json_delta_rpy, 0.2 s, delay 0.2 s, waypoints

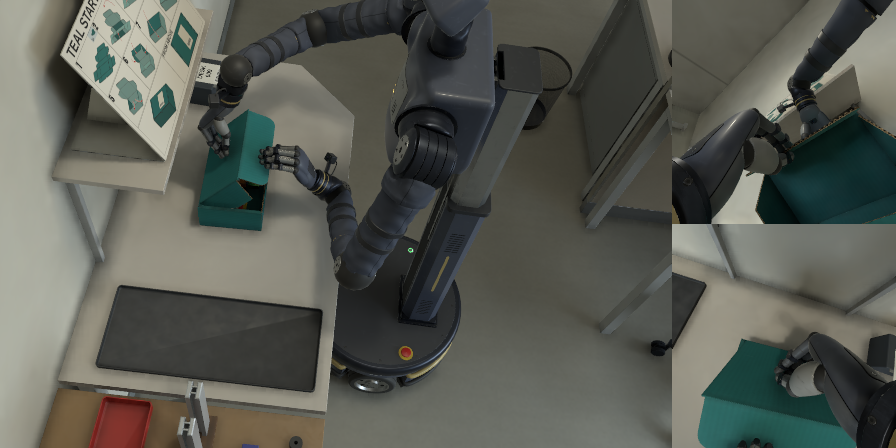R 513 33 179, -39 37 -85, 89 -10 -45, 0, tips 15 43 123, 21 53 126, 5 49 125, -13 55 122, -27 53 109. L 411 31 183, 100 4 1, 1 0 -100, 1, tips 15 -38 125, 21 -54 125, 4 -55 126, -13 -55 121, -28 -60 109. Base. Camera 262 1092 1531, -3 -55 -83, -99 -10 10

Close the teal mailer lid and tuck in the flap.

{"right": {"position": {"x": -0.1, "y": 0.0, "z": -1.6}, "rotation": {"roll": 0.1, "pitch": 0.3, "yaw": -0.1}, "thumb": {"thumb_x": 0.4, "thumb_y": 0.8, "thumb_z": -0.2}, "index": {"index_x": -0.5, "index_y": -3.7, "index_z": -1.2}, "middle": {"middle_x": -0.5, "middle_y": -1.2, "middle_z": -1.0}, "ring": {"ring_x": 0.9, "ring_y": -1.7, "ring_z": -0.9}, "little": {"little_x": -0.2, "little_y": -0.4, "little_z": 0.1}}, "left": {"position": {"x": -0.8, "y": -3.8, "z": -4.5}, "rotation": {"roll": 0.0, "pitch": 0.5, "yaw": 1.4}, "grip": 0.04, "thumb": {"thumb_x": 0.0, "thumb_y": 2.0, "thumb_z": 0.0}, "index": {"index_x": 0.0, "index_y": -2.0, "index_z": 0.0}, "middle": {"middle_x": 0.0, "middle_y": -2.0, "middle_z": 0.0}, "ring": {"ring_x": 0.0, "ring_y": -2.0, "ring_z": 0.0}, "little": {"little_x": 0.0, "little_y": -2.0, "little_z": 0.0}}, "base": {"forward": -0.3, "left": 0.0, "turn_left": 0.0}}
